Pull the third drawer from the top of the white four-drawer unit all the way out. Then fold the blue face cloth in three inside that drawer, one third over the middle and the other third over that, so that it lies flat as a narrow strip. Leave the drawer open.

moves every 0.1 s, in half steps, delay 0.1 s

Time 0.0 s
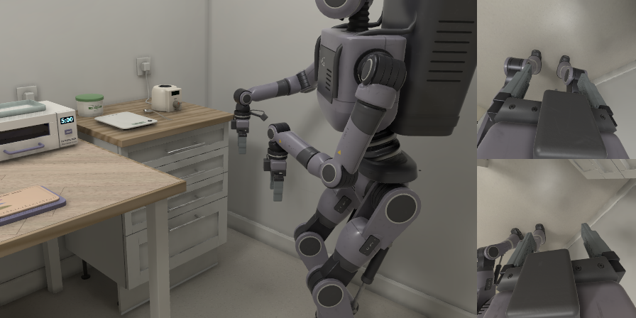C519 R507655730500600500497500600094e573588756 L536664635500600501496499600094e575621575

hold
R500502500 L500502500
R500510500e500510500 L500510500e500510500
R500522500e500522500 L500522500e500522500
R500532500e500532500 L500530500e500532500
R500538500e500538500 L500538500e500538500
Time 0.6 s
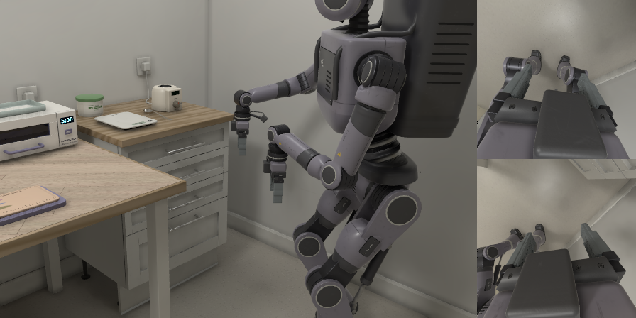C519 R507659730500600500496500600094e573592756 L536667635500600501496499600094e575625575

R500546500e500544498 L500546500e502542500
R500552500e500546498 L500552500e502542500
R500548500e500544498 L500546500e500542500
R500540500e500542500 L500542500e500542500
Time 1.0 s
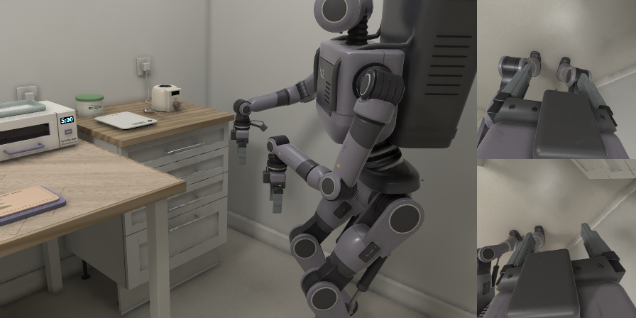C519 R507669730500600500496500600094e573601756 L536677635500600501496499600094e575634575

R500540500e500540500 L500540500e500542500
R500540500e500540500 L500542500e500540500
R500540500e500540500 L500540500e500540500
R500540500e500540500 L500540500e500540500
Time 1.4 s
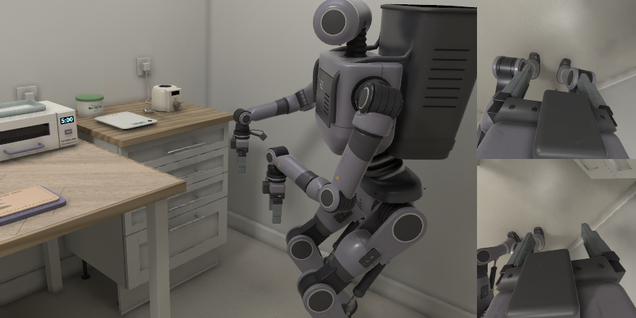C519 R507678730500600500496500600094e573610756 L536686635500600501496499600094e575643575

R500540500e500540500 L500538500e500540500
R500538500e500538500 L500538500e500540500
R500540500e500540500 L500540500e500540500
R500538500e500540500 L500540500e500540500
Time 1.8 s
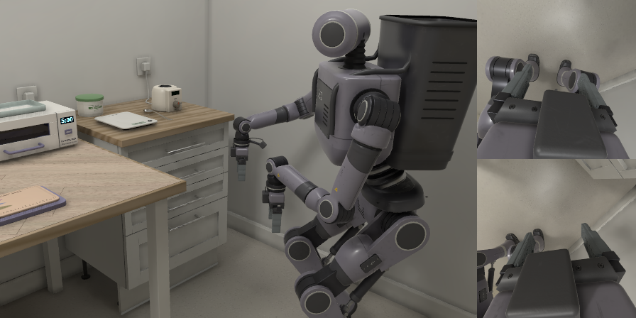C519 R507686730500600500496500600094e573619756 L536695635500600501496499600094e575652575

R500540500e500540500 L500540500e500540500
R500538500e500540500 L500538500e500540500
R500538500e500540500 L500538500e500540500
R500538500e500540500 L500538500e500540500
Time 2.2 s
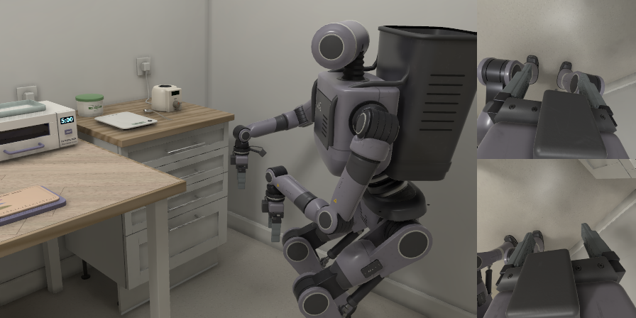C519 R507695730500600500497500600094e573628756 L536703635500600501496499600094e575660575

R500542500e500540500 L500540500e500540500
R500542500e500540500 L500540500e500540500
R500540500e500540500 L500542500e500540500
R500538500e500540500 L500540500e500540500
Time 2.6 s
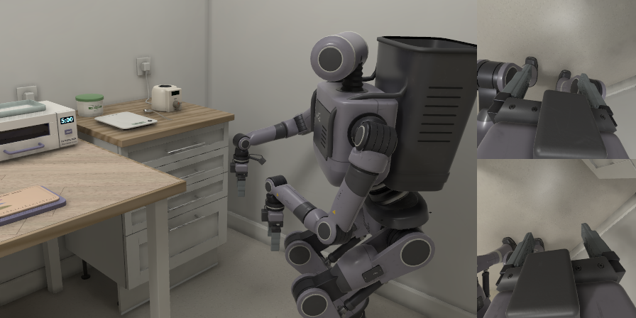C519 R507704730500600500496500600094e573636756 L536712635500600501496499600094e575669575

R500538500e500538502 L500538500e498540500
R500532500e498536502 L500530500e498540500
R500522500e500528504 L500522500e498534500
R500510500e500516502 Le498518500
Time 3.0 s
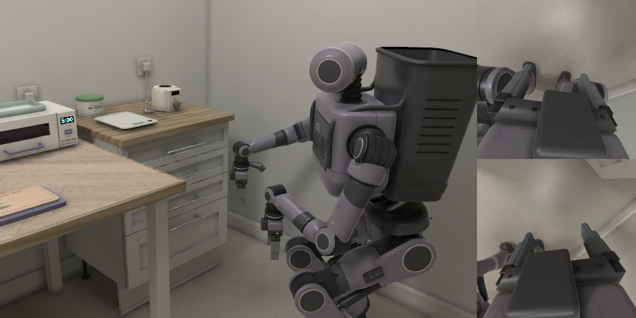C519 R507711730500600500496500600094e573644756 L536719635500600501496499600094e575677575

hold
L500502500
R500502500
hold
